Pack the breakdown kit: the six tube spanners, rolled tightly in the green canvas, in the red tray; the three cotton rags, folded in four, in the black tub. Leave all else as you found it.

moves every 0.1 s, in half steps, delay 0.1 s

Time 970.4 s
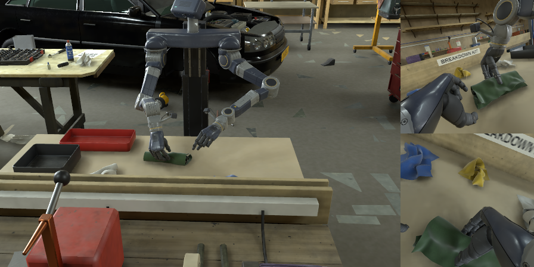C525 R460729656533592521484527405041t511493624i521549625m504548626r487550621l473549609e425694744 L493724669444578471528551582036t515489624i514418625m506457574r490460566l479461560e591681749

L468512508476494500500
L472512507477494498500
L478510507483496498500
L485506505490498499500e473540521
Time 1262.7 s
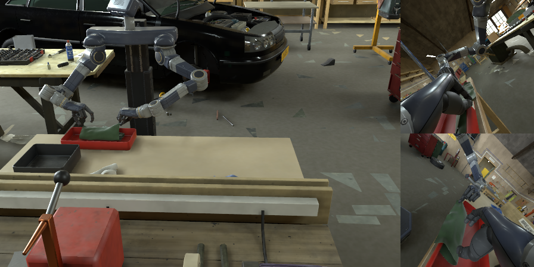C525 R349713729525597499597475496056t515511624i524582625m506582625r490540566l478539560e299698796 L391720739444582511580557483000t513458624i517450625m506455563r490457556l478458551e499670769

R547506497501504520500
R544510497499500518500
R544512497501500517500
R544516500501500517500
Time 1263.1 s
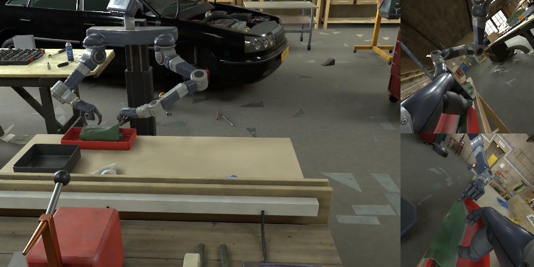C525 R358715728509600499599491494056t515511624i524582625m506582625r490540566l478539560e301696790 L391720739444582511580557483000t513458624i517450625m506455563r490457556l478458551e499670769

R537518501501500514500
R528520502499500510500
R516520501
R506516503
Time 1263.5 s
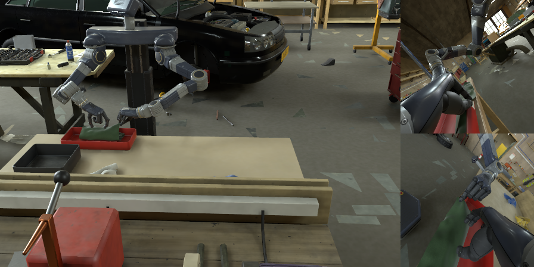C525 R365720727500600500600500494056t515511624i524582625m506582625r490540566l478539560e303696788 L391720739444582511580557483000t513458624i517450625m506455563r490457556l478458551e499670769

R500508503
hold
hold
hold
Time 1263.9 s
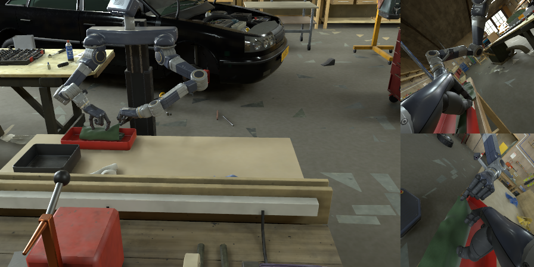C525 R366722727500600499600500494056t515511624i524582625m506582625r490540566l478539560e303696788 L391720739444582511580557483000t513458624i517450625m506455563r490457556l478458551e499670769

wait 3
R500500500
R500502500
R500504500
R500504500501500501500
R500504503
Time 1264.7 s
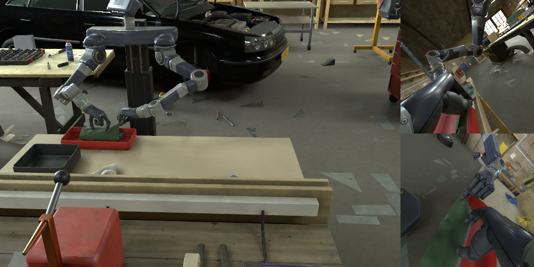C525 R366722727500600500600500494056t515511624i524582625m506582625r490540566l478539560e304696788 L391720739444582511580557483000t513458624i517450625m506455563r490457556l478458551e499670769

R499504504
R500504506
R502504504
R500502503
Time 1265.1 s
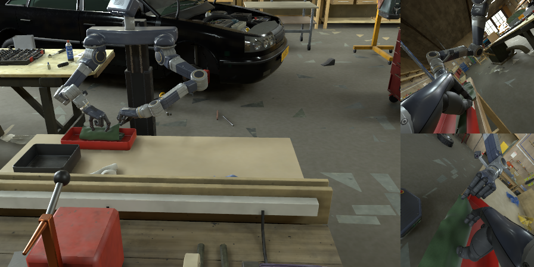C525 R366723727500600500600500494056t515511624i524582625m506582625r490540566l478539560e304697788 L391720739444582511580557483000t513458624i517450625m506455563r490457556l478458551e499670769

R500502503
R500500503
hold
hold
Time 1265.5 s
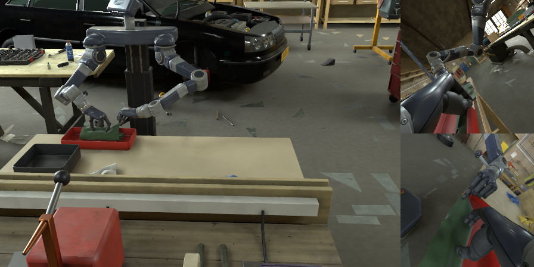C525 R366724728500600500600500494056t515511624i524582625m506582625r490540566l478539560e304697789 L391720739444582511580557483000t513458624i517450625m506455563r490457556l478458551e499670769

hold
R500500503
R500502503
R500504503
R499504501
R499504501
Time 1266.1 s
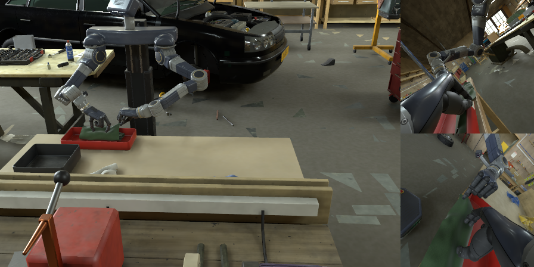C525 R366725728500600500600500494056t515511624i524582625m506582625r490540566l478539560e304697789 L391720739444582511580557483000t513458624i517450625m506455563r490457556l478458551e499670769

R500506503
hold
R499502501500500500500
R500502500
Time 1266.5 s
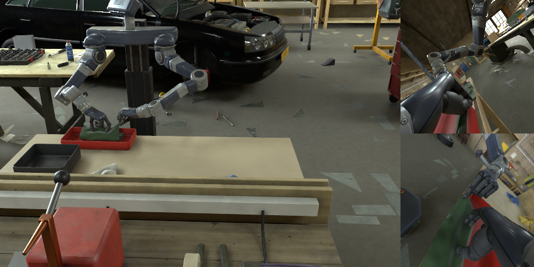C525 R366725728500600500600500494056t515511624i524582625m506582625r490540566l478539560e304698789 L391720739444582511580557483000t513458624i517450625m506455563r490457556l478458551e499670769

hold
Rm500501501
R499504501
hold
hold
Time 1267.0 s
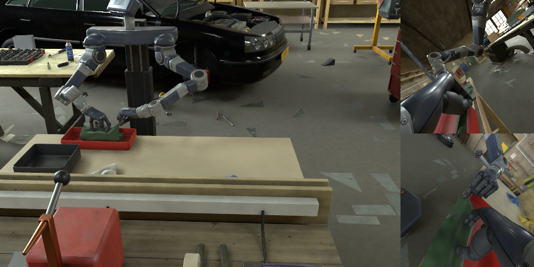C525 R366725728500600500600500494056t515511624i524582625m507582625r490540566l478539560e304698789 L391720739444582511580557483000t513458624i517450625m506455563r490457556l478458551e499670769

R500504497m499501501 L500498497
R500504492 L500498492
R499504486 L499498486
R499504483 L498500485
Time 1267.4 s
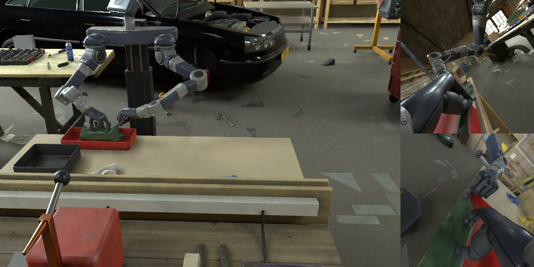C525 R366725726501600500600499494056t515511624i524582625m507582625r490540566l478539560e304697788 L391720737444582511580557483000t513458624i517450625m506455563r490457556l478458551e498670768

R498504482 L498500485
R498504482 L499498483
R498504482 L499498483
R498504482 L498498485
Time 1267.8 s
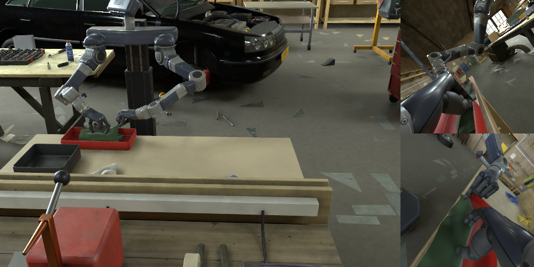C525 R365725723501600500600499495056t515511624i524582625m507582625r490540566l478539560e305696785 L391720733444582511580557483000t513458624i517450625m506455563r490457556l478458551e496670766

R496504480m498501501 L499498483500498500500
R496504480 L499500483
R498506482m498500501 L498500485
R499506483 L499498483
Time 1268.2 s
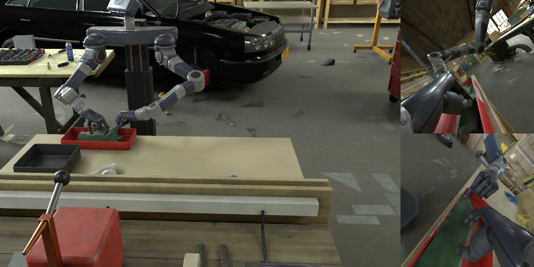C525 R365725718501600500600499494056t516511624i524582625m505583625r490540566l478539560e306694783 L391720729444582511580557484000t513458624i517450625m506455563r490457556l478458551e494670764

R499506483m500500501 L499498483
R499504483 L501500484
R498504485m501500500 L499500486
R499502486 L499498486
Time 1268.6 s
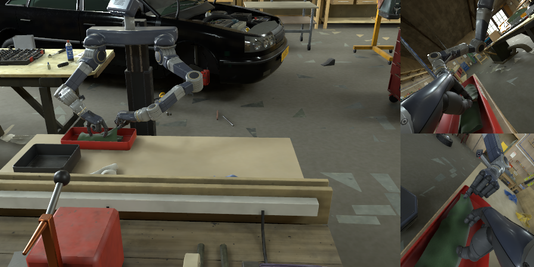C525 R365726715500600500600500494056t515511624i524582625m505583626r490540566l478539560e307692780 L391720726444582511580557484000t513458624i517450625m506455563r490457556l478458551e492670763

R500500489i499500500 L498498490
R500500494 L500500494
R500500497m501500499
hold
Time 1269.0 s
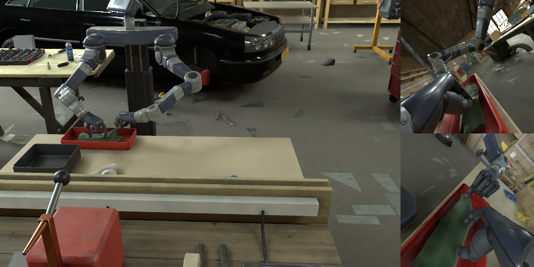C525 R365726713500600500600500494056t515511624i524583625m506582626r490540566l478539560e308691779 L390720724444582511580557484000t513458624i517450625m506455563r490457556l478458551e491670762

hold
hold
hold
hold
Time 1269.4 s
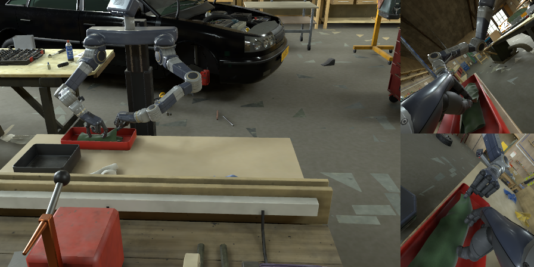C525 R365726713500600500600500494056t515511624i524582625m507582625r490540566l478539560e308691779 L390720724444582511580557484000t513458624i517450625m506455563r490457556l478458551e491670762

hold
hold
hold
R499498499500502500500 L500502506501502499500
R498496496500504500500 L500506508
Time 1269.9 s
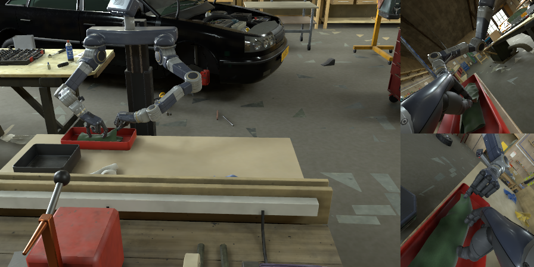C525 R365726713500600500600500494056t515511624i524582625m507582625r490540566l478539560e308691779 L390721724444582511580557484000t513458624i517450625m506455563r490457556l478458551e491670762

R498494490500506500500 L500508508503504497500
R500494489500506500500 L500510511503504497500
R498496487500506500500 L500512511503504497500
R498500487500506500500 L500514511503506497500
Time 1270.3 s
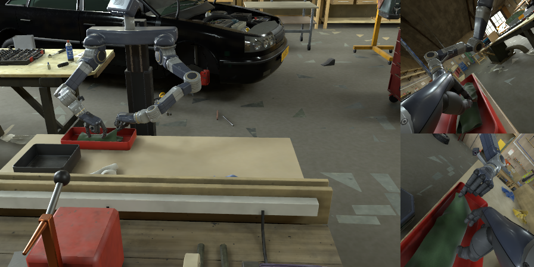C525 R364725710500600500599500490056t515511624i523582625m507582625r490540566l478539560e309690778 L390723726446583514581556483000t513458624i517450625m506455563r490457556l478458551e490671761

R498504487499506499500 L499514507503506497500
R498506487499506499500 L499512504503504497500
R500510489500506500500 L502512504503504497500
R501510490499506501500 L502512504503504497500
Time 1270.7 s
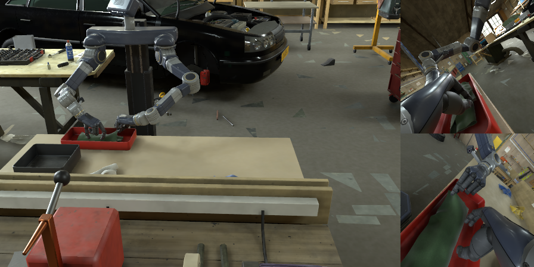C525 R364726707501600500599500485056t515511624i523582625m507582625r490540566l478539560e310690777 L390726727448583518581555481000t513458624i517450625m506455563r490457556l478458551e487671760

R500514494 L500512503503502497500
R499516499500502500500 L500512500503502497500
R500516500500502500500 L500512500503502497500
R500514500 L500510500
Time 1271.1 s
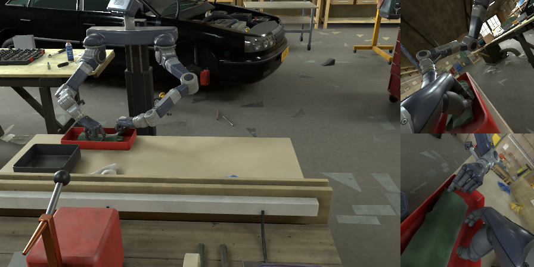C525 R364730705500600500598500483056t515511624i523582625m507582625r490540566l478539560e310691777 L391729727450584521582554480000t513458624i517450625m506455563r490457556l478458551e485672759

R500510503 L500508500501502499500
R500504503500502500500e496496499
hold
L500500503
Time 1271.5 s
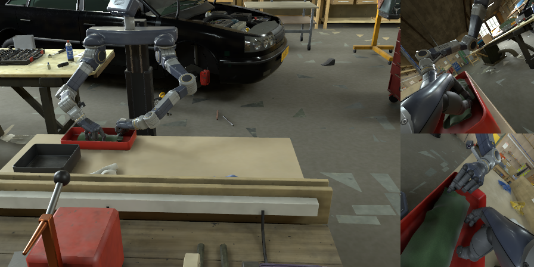C525 R364732705500600500598500481056t515511624i523582625m507582625r490540566l478539560e310691777 L391731726451584523582553480000t513458624i517450625m506455563r490457556l478458551e484673759

hold
R500500503
hold
hold
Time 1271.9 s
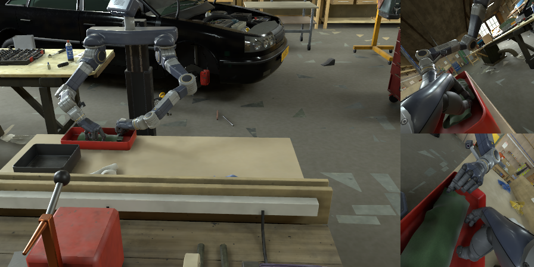C525 R364732705500600500598500481056t515511624i523582625m507582625r490540566l478539560e310691777 L391731726451584523582553480000t513458624i517450625m506455563r490457556l478458551e484673759

L499498501t505471487
Lt504480491i503519491m500500502r500501502l500501501
R501498501 L499496501498498496500t503497498i500502498m500500506r500502505l501501503
L501494501497498492500t502509500i498488501m500501510r500504507l501502507
L503494503497500489500t502511500i497488500m500501508r500502507l501501504
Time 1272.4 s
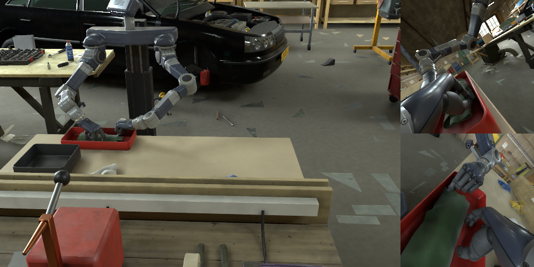C525 R364732705500600500598500481056t515511624i523582625m507582625r490540566l478539560e310691777 L390730726453586522584551480000t513459624i517448625m506455567r490458559l478459553e484671758

L506496503498500487500t503511501i498489500m500500502
L507496504497500486500t501505500i500496499m500500502r500500502l500500502
L509496502492498485500t500501500i500499500r500500502
L511494502492498485500t500499500
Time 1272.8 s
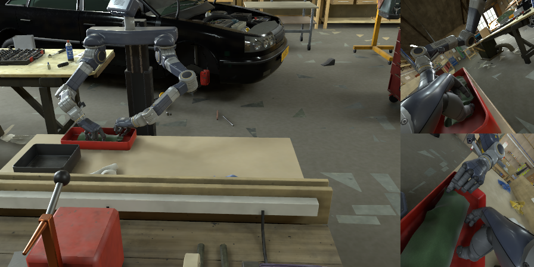C525 R364732705500600500598500481056t515511624i523582625m507582625r490540566l478539560e310691777 L392730726462590519588542479008t516470624i515437625m506456573r490460565l479460558e485665757

L513492501492498488500
L511488500493496493500t500499500i500501500l500501501
L510480498496496499500
L510472493496494504500
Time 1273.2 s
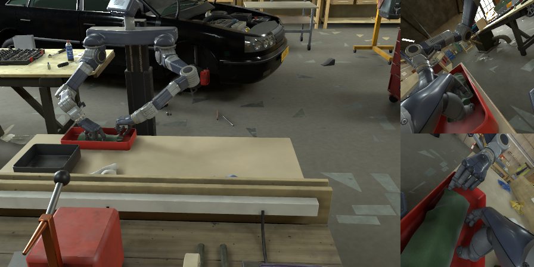C525 R364732705500600500598500481056t515511624i523582625m507582625r490540566l478539560e310691777 L395728726468594513592534479007t515469624i516437625m506456574r490460566l478461559e488660757

L507470487496492510500
L503470479496492513500
L500472467495490517500
L497480459498488517500
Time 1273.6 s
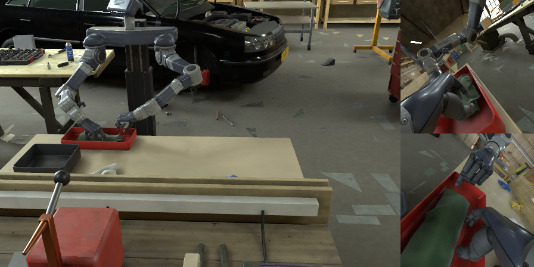C525 R364732705500600500598500481056t515511624i523582625m507582625r490540566l478539560e310691777 L396722721460591509590541483007t515469624i516438625m506456574r490460566l478461559e491661760

L495488455502490515500
L493492461502494510500
L493496469500496506500
L496496480
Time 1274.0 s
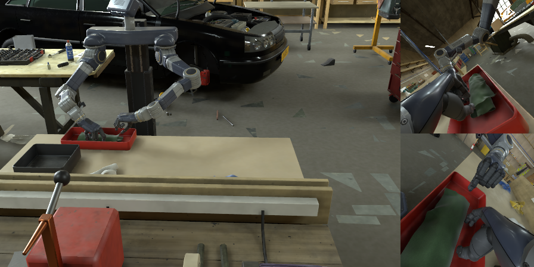C525 R364732705500600500598500481056t515511624i523582625m507582625r490540566l478539560e310691777 L394719711451587506586549490007t515469624i516438625m506456574r490460566l478461559e488665758

L498498493499498501500
L500500500
L501500501
hold
